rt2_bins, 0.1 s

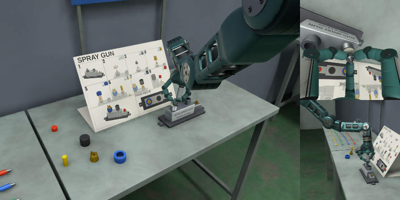R 459 -348 938, 9 22 -97, 37 90 24, 17, tips 0 -16 136, 15 8 136, -14 8 136. Base. Camera 0 394 1498, 52 -66 -54, -77 -64 4

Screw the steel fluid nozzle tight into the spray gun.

0 128 128 128 128 128 91 233 128 127 128 129 128 129 128 128 128 128 128 128
